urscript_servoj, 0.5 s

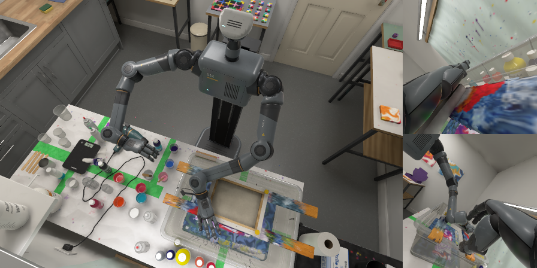R joints 40 70 -59 77 -15 72 72, 537 -203 366, 0 63 -77, 1 77 63, 55, tips 17 11 124, 27 82 125, 6 83 125, -16 82 121. L joints 59 28 -92 67 12 -84 124, 695 172 190, 33 32 -89, -64 -62 -46, 28, tips 58 -103 74, 33 -143 97, 6 -153 101, -22 -144 97. Torso joints 802. Base. Camera 804 178 1365, -42 -18 -89, -41 91 1
servoj([0.7067, 1.2250, -1.0310, 1.3477, -0.2702, 1.2487, 1.2505]) # right
rq_move(110) # right
set_thumb([0.017, 0.011, 0.124]) # right
set_index([0.027, 0.082, 0.125]) # right
set_middle([0.006, 0.083, 0.125]) # right
set_ring([-0.016, 0.082, 0.121]) # right
servoj([1.0366, 0.4896, -1.6082, 1.1723, 0.2037, -1.4739, 2.1628]) # left
rq_move(180) # left
set_thumb([0.058, -0.103, 0.074]) # left
set_index([0.033, -0.143, 0.097]) # left
set_middle([0.006, -0.153, 0.101]) # left
set_ring([-0.022, -0.144, 0.097]) # left
set_torso([0.802])
set_base([0.000, 0.000, 0.0000])

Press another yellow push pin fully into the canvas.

servoj([0.7117, 1.2207, -1.0333, 1.3406, -0.2712, 1.2510, 1.2533]) # right
set_index([0.026, 0.082, 0.125]) # right
servoj([1.0202, 0.4748, -1.6283, 1.1478, 0.1790, -1.4703, 2.1877]) # left
rq_move(179) # left
set_ring([-0.022, -0.145, 0.097]) # left
set_base([0.000, 0.000, 0.0001])
